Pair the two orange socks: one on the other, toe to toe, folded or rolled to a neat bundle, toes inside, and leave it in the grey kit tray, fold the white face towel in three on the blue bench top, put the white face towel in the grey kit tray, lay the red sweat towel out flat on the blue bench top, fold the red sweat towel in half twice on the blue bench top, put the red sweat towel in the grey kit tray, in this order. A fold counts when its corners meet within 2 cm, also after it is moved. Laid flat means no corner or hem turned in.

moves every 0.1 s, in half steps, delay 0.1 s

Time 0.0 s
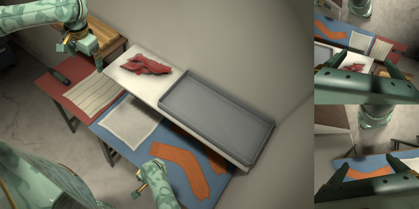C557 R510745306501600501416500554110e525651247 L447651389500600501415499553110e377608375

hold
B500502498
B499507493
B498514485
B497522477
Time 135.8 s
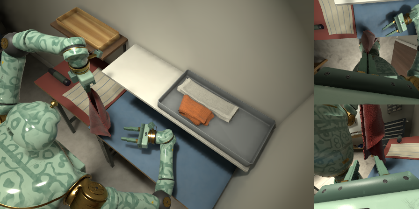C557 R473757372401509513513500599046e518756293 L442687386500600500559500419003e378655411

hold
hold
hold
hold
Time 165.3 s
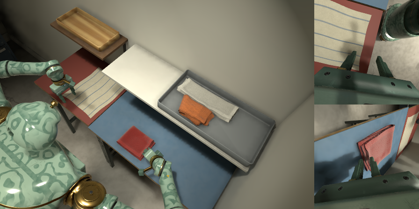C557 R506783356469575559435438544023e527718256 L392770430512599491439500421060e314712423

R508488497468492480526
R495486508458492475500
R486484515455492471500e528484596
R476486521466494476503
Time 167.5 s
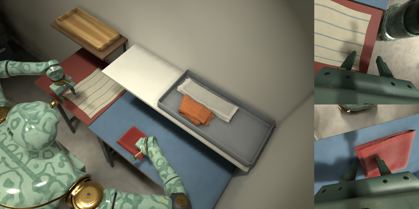C557 R499789361487596525423474558052e533719283 L392770431512599491439500421060e314712423

hold
R500500498
R500502500
R500504500
R498504500
R498504500
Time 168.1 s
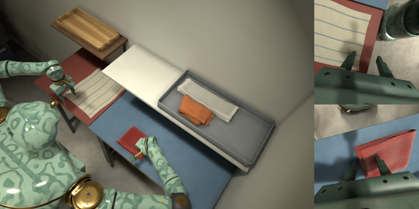C557 R499790361487596525423474558053e533719283 L392770430512599491439500421060e314712423

R498506502
R496506502500500500482
R491504505
R487502509502500502465
R487500509
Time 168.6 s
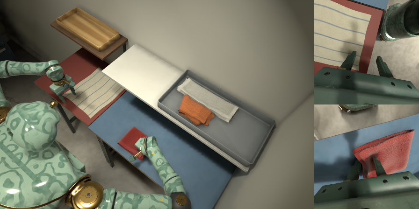C557 R497790363487596525423474558019e533720285 L392770431512599491439500421060e314712423

R487502507500500500491
R487502509500500500491
R489502507500500500494
R494502503500500500494
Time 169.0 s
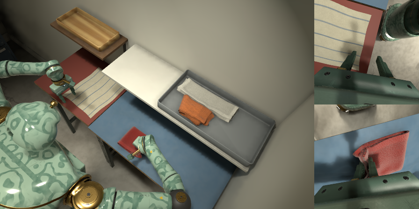C557 R495789364487596525423474558010e533720287 L392770431512599491439500421060e314712423

R498502502500500500495
R500504500500500500495
R500504500500500500495
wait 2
R498492500
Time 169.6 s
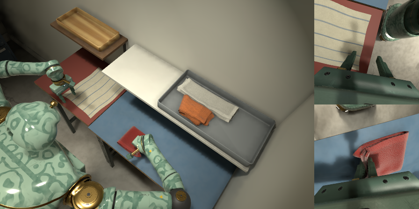C557 R495789364487596525423474558009e533720287 L392770430512599491439500421060e314712423

R496482502
R492472503
R487462505
R481450508500502500500
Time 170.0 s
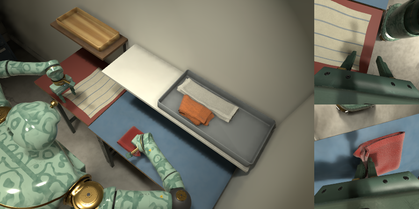C557 R493785365487596525423474558009e533718288 L392770431512599491439500421060e314712423

R477442510500504500500
R473434509500510500500
R469430507500516500500
R463428506498522500500
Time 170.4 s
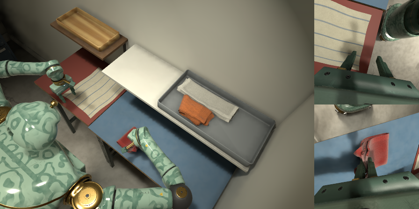C557 R488772367489596526426475562009e533712293 L392770431512599491439500421060e314712423

R461424506498528500500
R463424504498532500500
R470428499498532500500
R483432488498534500500
